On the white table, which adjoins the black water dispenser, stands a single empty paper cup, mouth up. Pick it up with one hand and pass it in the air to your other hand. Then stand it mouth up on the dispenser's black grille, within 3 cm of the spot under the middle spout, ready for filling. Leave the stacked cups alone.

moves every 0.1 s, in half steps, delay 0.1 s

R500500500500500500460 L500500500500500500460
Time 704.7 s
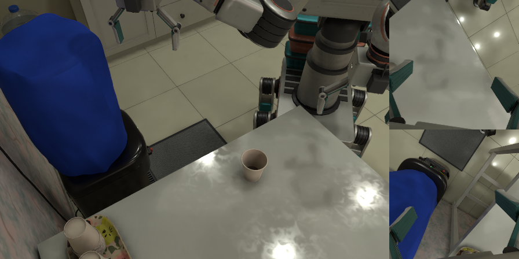C551 R462635431500600500597500476144e535606409 L588655381500600500597500476144e672600375

R497502490500496500460 L496504498497502502460
R492504471499490498460 L489512496494508505460
R486510443496482498460 L478524492489514511471
R477514416493472498473e496498501 L466536486484522515500
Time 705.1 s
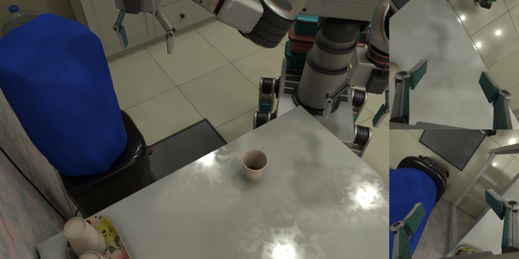C551 R461635429500600500598500479103e535606409 L587656380498600498597501474104e672601375

R473516394493464498500e496492501 L458542482478526520500
R473518381490458497500e491486502 L454544480474530523500
R477520376489456496500e487480503 L451544483474532525500
R479520376488456494500e481476505 L451542483473534527500
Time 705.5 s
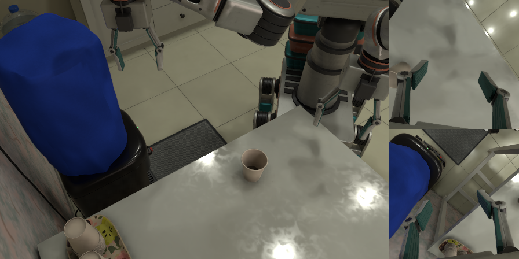C551 R457638413503600497600497498090e534605410 L581662378487598488592507460100e672606375

R485520380485456494500e477472506 L449538484473534527500
R491518385484456492500e475472507 L449534484473534527500
R496516391483456491500e471478508 L448530485473534527500
R501516398483456491500e465484507 L448528485473532527500
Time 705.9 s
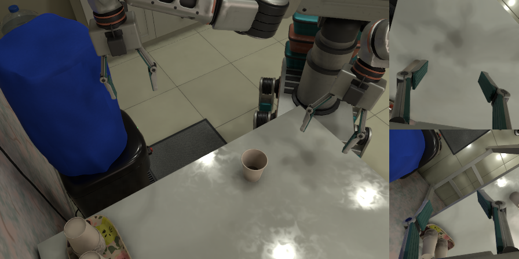C551 R455641394509599492597493522090e530600411 L573668375471593478581512443100e675613375

R509516404483456488500 L449524487473532527500
R515516412482458486500 L449518487473532527500
R523514419480458485500 L447514488473534527500e520528502
R527512428481460482500 L447510491474534525500e518524504
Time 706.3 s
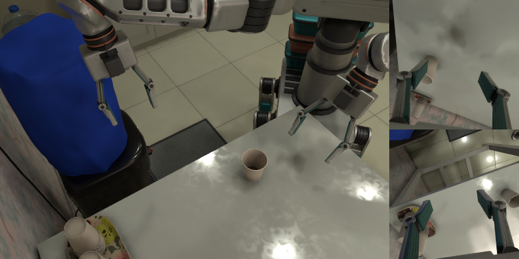C551 R456644379518597486589490545090e524598412 L565672373454584471568513428100e677621375

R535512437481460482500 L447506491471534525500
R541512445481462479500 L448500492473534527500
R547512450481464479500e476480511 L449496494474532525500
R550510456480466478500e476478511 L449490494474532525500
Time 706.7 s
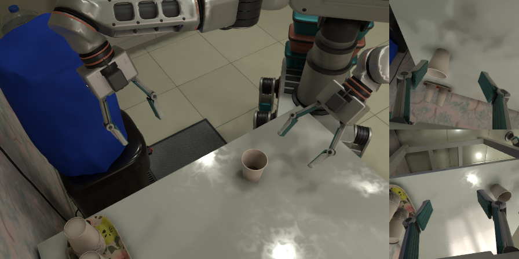C551 R462646369532593483576486564090e518596414 L556673371437572470552509415100e680625375

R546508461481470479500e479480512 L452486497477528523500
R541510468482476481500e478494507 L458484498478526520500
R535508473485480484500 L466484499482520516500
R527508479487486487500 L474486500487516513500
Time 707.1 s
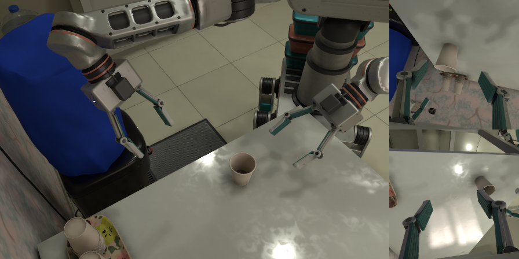C551 R469647363545587480563485577090e515593416 L549671371425560472537503407100e681631376

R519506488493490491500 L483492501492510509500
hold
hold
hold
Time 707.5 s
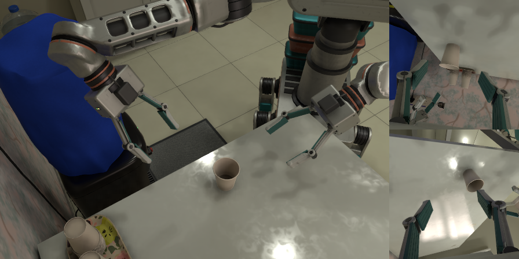C551 R472648361550584479558485580090e513594416 L546669371421555474531500405100e682633377

hold
L485504497500500500490
L467508490
L439514484
L418520480500500503500
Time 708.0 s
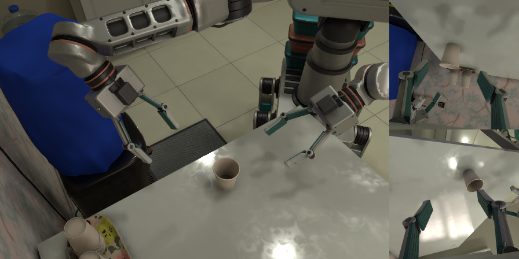C551 R472648361550584479557485581090e513594416 L545670370421555474531500405090e680633377

L403524477e409504513
L396528475500498503500e398494516
L394526471
L398526471
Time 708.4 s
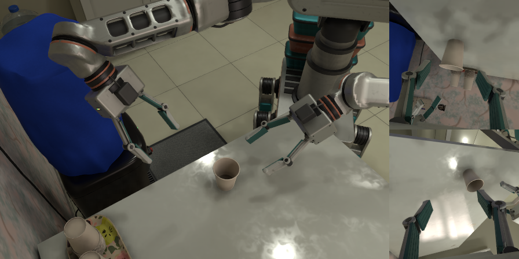C551 R472648361550584479557485581090e513594416 L531673367420554474531500405090e667634379

L411524473e407494527
L423524476e419486526
L440520481e436486522
L455514485e452492520
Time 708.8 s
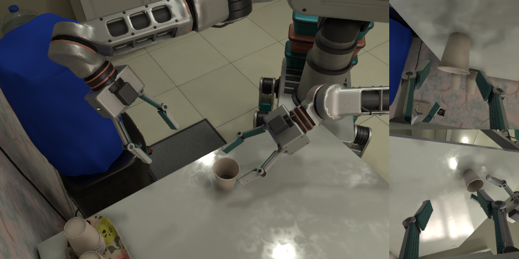C551 R472648361550584479557485581090e513594416 L516677363420554473532500405090e652632383

L473508491498498501500e470498513
hold
hold
hold
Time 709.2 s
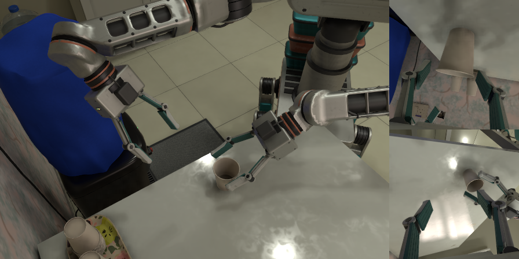C551 R472648361550584479557485581090e513594416 L510679361420554473532500405090e646631385

hold
L500500500500500500472
hold
hold
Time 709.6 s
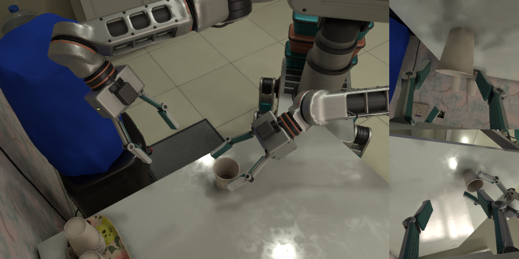C551 R472648361550584479557485581090e513594416 L510679361420553472533500405090e645631385

hold
hold
hold
L500500500500500500497
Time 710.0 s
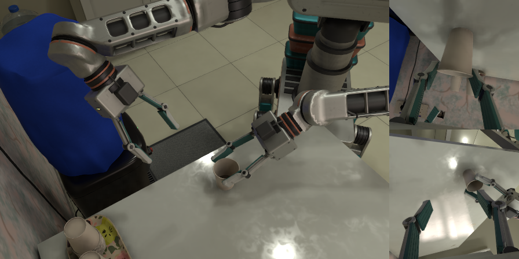C551 R472648361550584479557485581090e513594416 L510679361420553472533500405063e645631385

hold
L500500500500500500490
hold
L500500500500500500505
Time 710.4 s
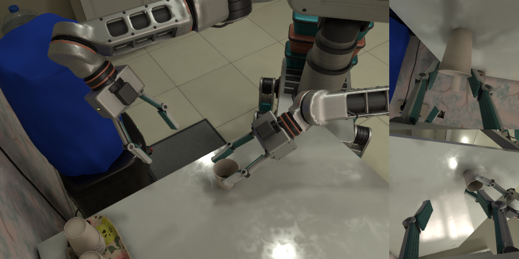C551 R472648361550584479557485581090e513594416 L510679361420553472533500405059e645631385

L500500500500500500506
hold
hold
hold
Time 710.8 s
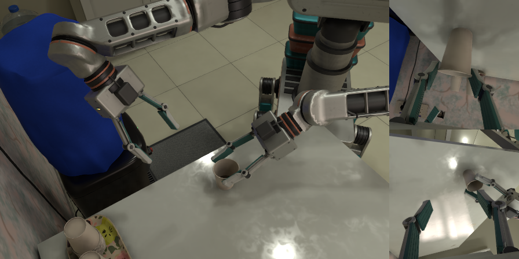C551 R472648361550584479557485581090e513594416 L510679361420553472533500405062e645631385

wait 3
R507504489495498497500 L500486500
R516508478490498490500 L499472496
R527516463483496485500 L497450490500498500500
R537524456478494479500 L496436478
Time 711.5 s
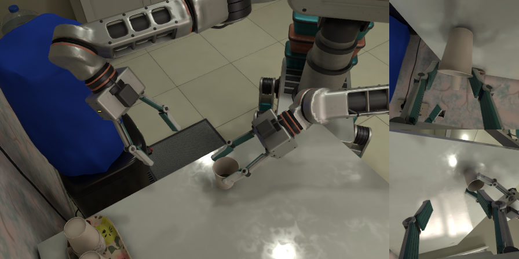C551 R473649360552583478557486581090e512595416 L510678361420553472532500405062e646630385

R544534455473492475500 L492430463500494500500e486436495
R549540459469490473500 L488430449500492500500e480432500
R545538467469490473500 L483440437500490500500
R540530476470488475500 L483452430500490500500
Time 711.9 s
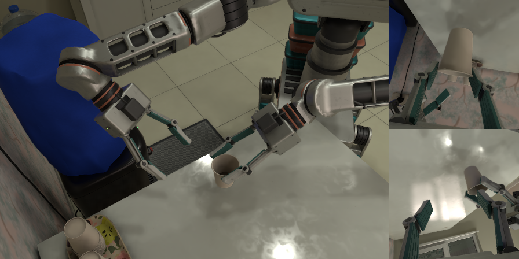C551 R480654353564571469551491586090e511600416 L509666355421553470535500406062e644622384

R532518485474490477500 L485466428500490500500
R524510492477490480500 L486476437500490500500
R516502495482492484500 L489484447
R510500497486494488500 L493490462500494500500
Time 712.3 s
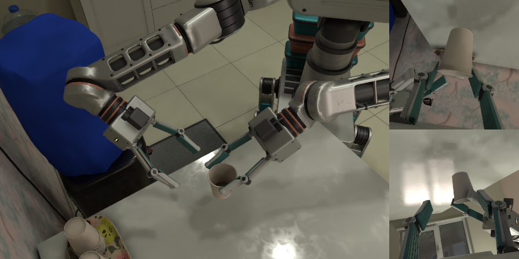C551 R485657350574557464545498589090e508604416 L506661344423554466540500408062e639617386

L496496475
hold
L499500496498498501500
hold
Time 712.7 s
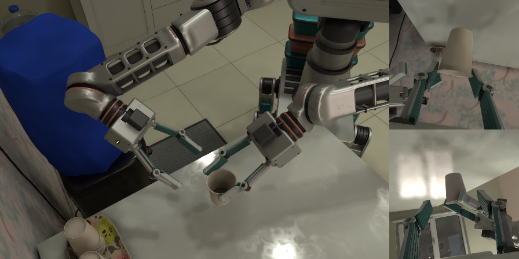C551 R486657350577553463543500590090e506605417 L505660340423554465542500409062e636616388

hold
hold
hold
R512508496500500500488
R524518489
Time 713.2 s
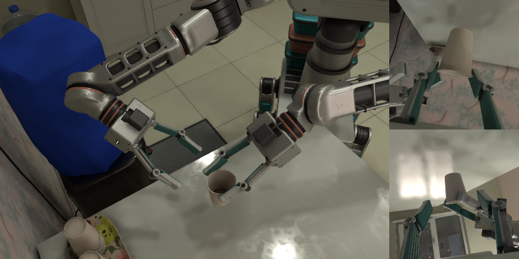C551 R486657350577553463543500590090e506605417 L505660340423553464542500409062e636616388

R544532481
R557542473
R567548468
R570550466
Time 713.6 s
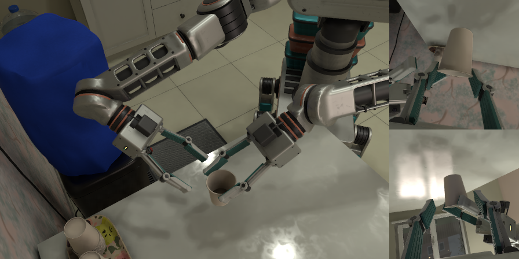C551 R491661347577553463543500590078e511607415 L505660340423553464542500409062e636616388

R565546469
R556540474
R544532481
R533524484
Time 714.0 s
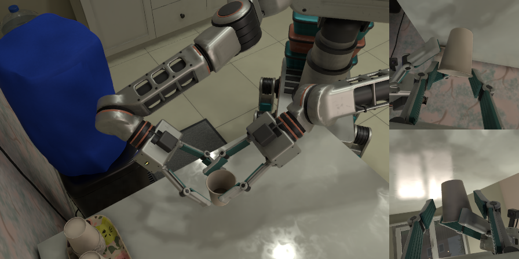C551 R502668342577553463543500590078e519612412 L505660340423553464542500409062e636616388

hold
R511508494
hold
hold
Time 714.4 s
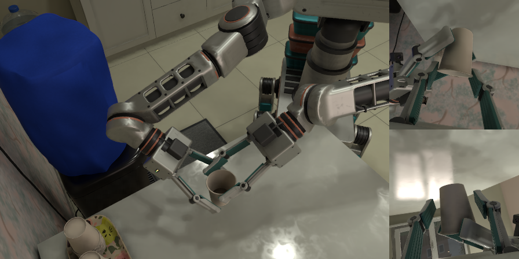C551 R506671340577553463543500590078e522614412 L505660340423553464542500409062e636616388

hold
R500500500500500500472
hold
hold
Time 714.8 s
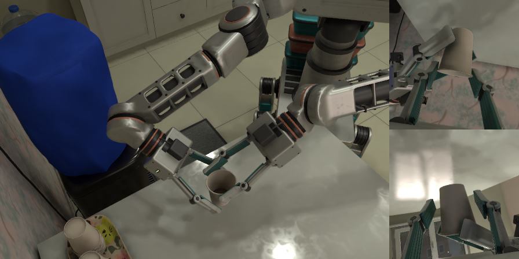C551 R506671340577553463543500590072e522614412 L505660340423553464542500409062e636616388

hold
hold
hold
hold
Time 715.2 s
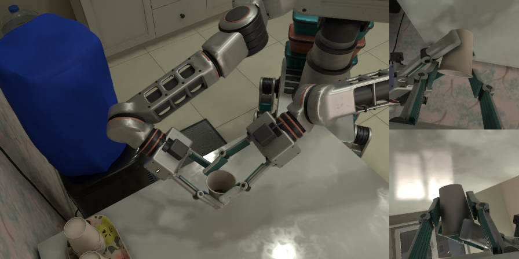C551 R506671340577553463543500590050e522614412 L505660340423553464543500409062e636616388

L500500500500500500526
hold
hold
R500500500
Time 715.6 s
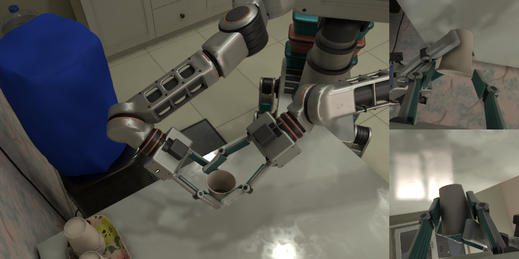C551 R506671340577553463543500590050e522614412 L505660340423553464543500410075e636616388

hold
hold
L506494508
L520484515
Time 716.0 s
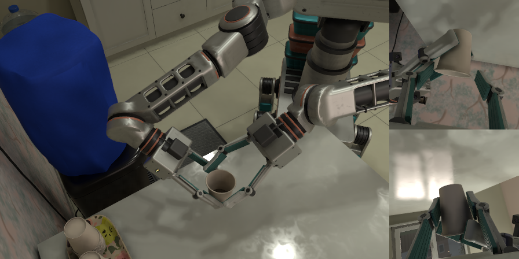C551 R506671341577553463543500590050e522614412 L506660339424553463543499410087e636616388

R497502505500502500500 L540470525
R489504519500508500500 L564454533
R477508538500516500500 L582444540
R464512561500524500500 L593436541
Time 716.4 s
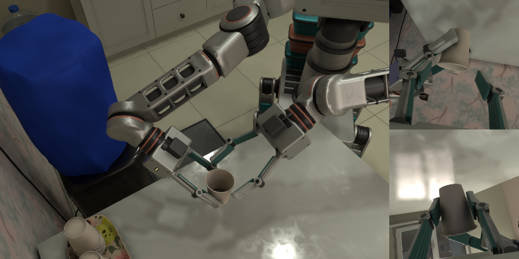C551 R505672342576552461545500589050e523613411 L512655343423553463543499410088e643613384

R453518580500532500500 L592438543
R441522600502540499500 L582444540
R435526612502544499500 L569454533
R432530617503548500500 L553464525
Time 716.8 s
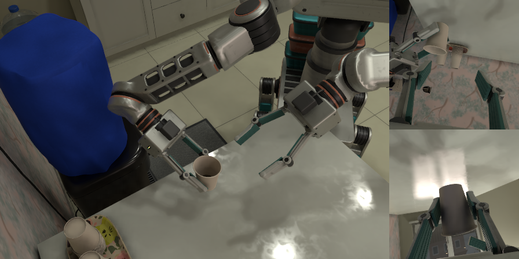C551 R497674354568552448561501579050e528609410 L526646350423553463543499410088e658605378

R431530620501548502500e494478502 L535476516
R433532619503548500500 L519486508502500499500
R432532617502548499500 L508496504
R432536617502550499500
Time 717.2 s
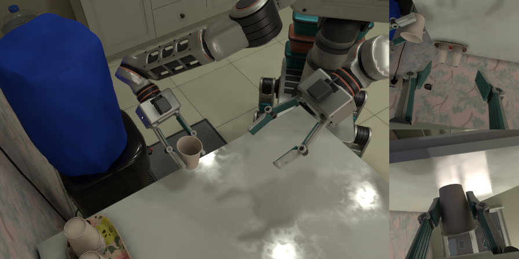C551 R487679373551552432580501561050e528606410 L531642352423553464543500410088e666601376

R434538617500550500500
R436540616500550500500
R439542616500550500500
R439546616502550499500
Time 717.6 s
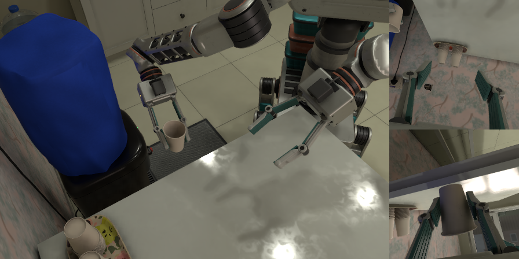C551 R476685391531552420593500536050e522607412 L532642352423553464543500410088e666601376

R442552617502550499500
R445556614503548500500
R451564612501548502500
R457574610501550502500
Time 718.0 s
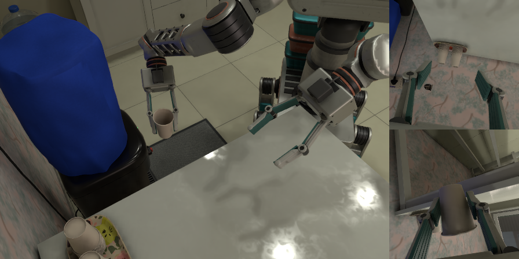C551 R467693409509552415599500510050e513612414 L531642352423553464543500410088e666601376

R469588606500550500500
R480602597500548500500
R490612591500544500500
R495616588501542502500
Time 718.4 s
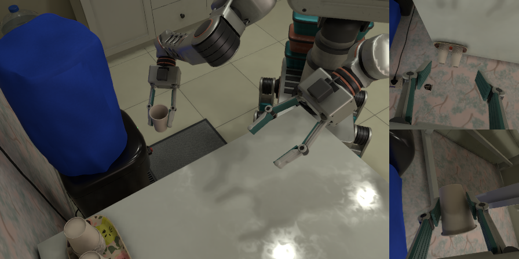C551 R462705424489552415599500487050e506625418 L531642352424553464543500410088e666601376

R496614589503540500500
R493612595502538499500e485598545
R488606598502534499500e510618548
R483602605502530499500e533636555
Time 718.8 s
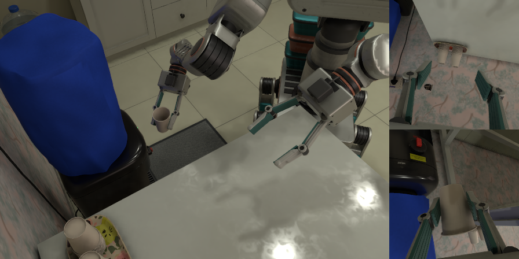C551 R461725440469552421593500463050e504641424 L531642352424553464543500410088e666601376

R474594607501524502500e539636563
R465586608501522502500e528624575
R455580609501520502500e510604581
R449574606502516499500e498588585 L500500500
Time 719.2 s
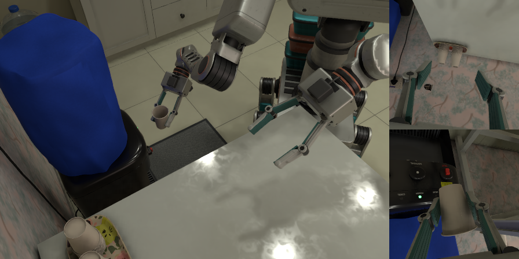C551 R458738454459552425588500452050e508663434 L532642352424553464543500410088e666601376

R446564596502514499500e489572583
R447554585502512499500e485556575
R456542567e484540561
R464532551501508502500e486528547
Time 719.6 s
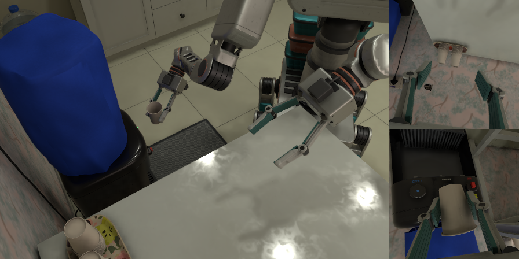C551 R449750471453552429584499445050e508676447 L532642352424553464543500410088e666601376

R474522535e489518531
hold
hold
hold
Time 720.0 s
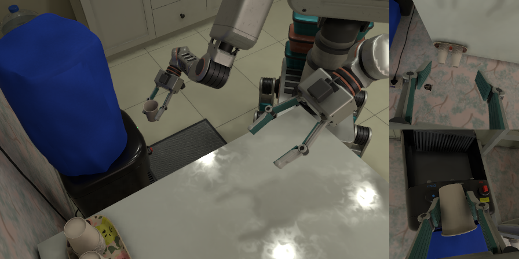C551 R445754477451552430582500443050e506680454 L531642352424553464543500410088e666601376

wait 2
R501504502 L500506500
R501512504502500499500e500514500 L500518500e501514494
R502528506e500532500 L499536498503500500500e499526488
R502544509503500498500e499554496 L500554497e498540481
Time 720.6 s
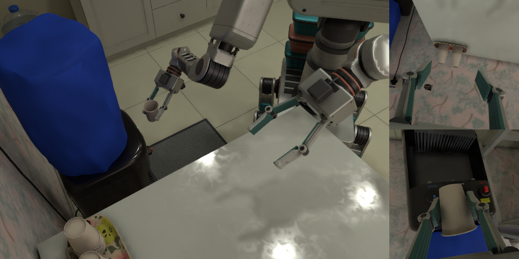C551 R445754477451552430582500443050e506680454 L532643352423553464543500410088e666601376

R502560506e496568495 L499568496e497552474
R502572509503500500500e495576497 L500580497502500499500e497562470
R502570506e495578497 L500578500502500499500e497564467
R502566506503500500500e495578494 L499572498502500499500e497562467
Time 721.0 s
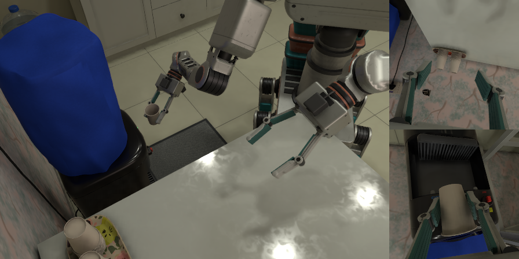C551 R445763479451554431582500443050e505689454 L531653352424554465543501410088e665609373

R501558504e498576491 L499564498e497560464
R501558504e498576491 L500562500e497560464
R501556504e498578491 L500558500503500500500e497560464
R501554502e500578490 L500556500e496560462
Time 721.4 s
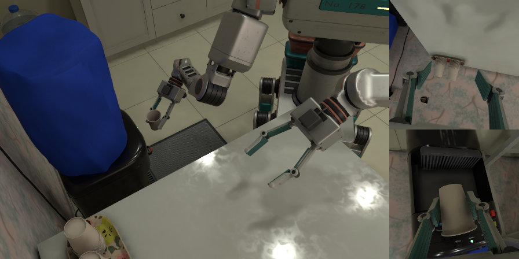C551 R445772479451555432582501443050e505702453 L531663352424555465543502410088e665619367

R501554502e500578490 L500554500e496560462
R500554500e500578490 L500554500e495558461
R500556500e500578490 L500554500e493558462
R500554497e500578490 L500552500e493556462
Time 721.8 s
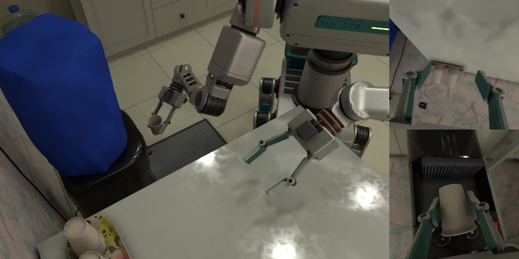C551 R446782480451555432582501443050e505714451 L531673352424555466543503410088e664629361

R499554496e500578490 L500548500497500500500e492556463
R498552491497500500500e499576488 L500544503e492552463
R497548490496500501500e500576487 L500536503496500501500e491546466
R497538487e505574486 L500524503496500501500e491536469
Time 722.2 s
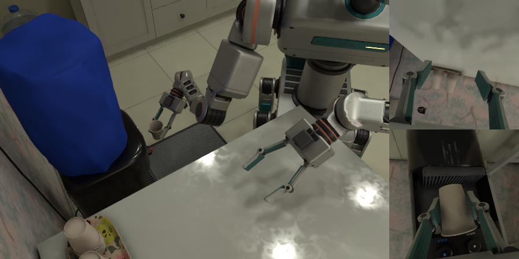C551 R445790480451555432582501442050e504726449 L532681352424555465543502410088e663637355

R496522485496500501500e506552488 L501508502496500501500e494516479
R497508487496500501500e504528492 L500496500e497500490
hold
hold
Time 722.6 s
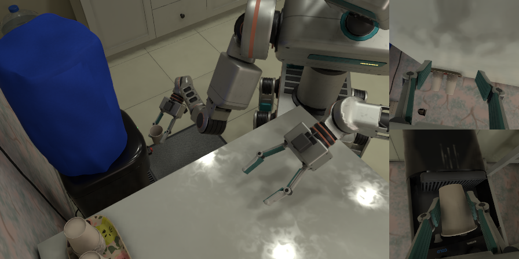C551 R445795477451553431582500442050e505735447 L532684352424553464543500410088e662641352

L500506500500500500500
R500504503
hold
R497502500
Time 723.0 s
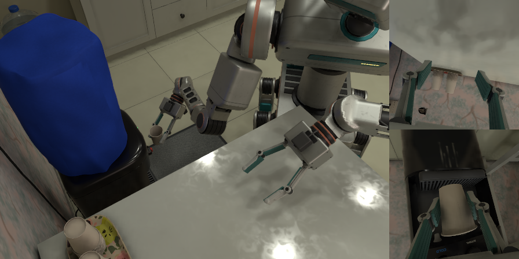C551 R445795477451552430582500442050e505735447 L532683352423553464543500410088e662641352

R491504489
R482508476
R468512456e473478473
R457518442e466470466
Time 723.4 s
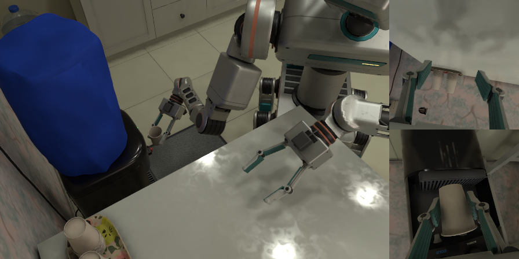C551 R444795475451552430582500442050e504734446 L532683352423553464543500410088e662641352

R450520430500500497500e462464461
R444522425e458460462
R441522422500500497500e458458462
R441522422499500498500e461460467
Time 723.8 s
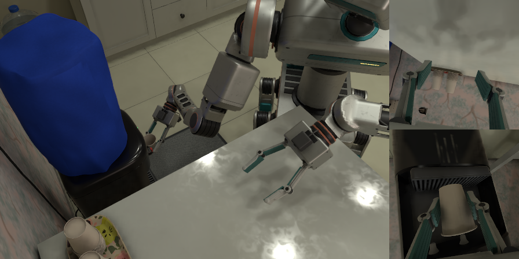C551 R436798466452553430582499443050e498729440 L532683352423553464543500410088e662641352

R442522423e464462470
R448522427500500497500e469466476
R453524437e476474483
R463526450e485486491
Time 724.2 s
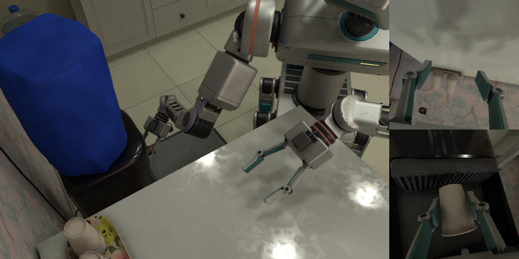C551 R427802453452552429582498443050e492723436 L532683352423553464543500410088e662641352

R477528470e497500502
R488528484e503508508
R496524495e507510509
R500518500e506510508
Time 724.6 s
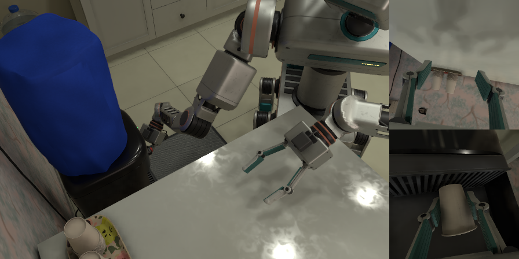C551 R422806447453553429582497443050e491722435 L532683352423553464543500410088e662641352

hold
R500506500
hold
hold
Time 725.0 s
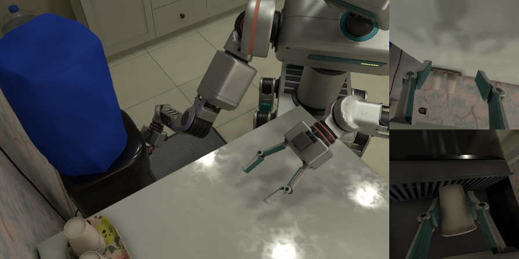C551 R422808447453553430582497443050e492723436 L532683352423553464543500410088e662641352

hold
R500502500500500500535
hold
hold
hold
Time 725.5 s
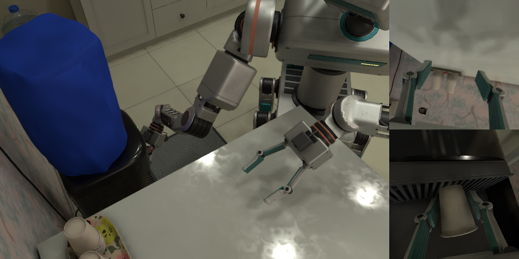C551 R422808447453553430582497443071e492723437 L532683352423553464543500410088e662641352

R500498500
hold
R502498503
R511496514
R521492530
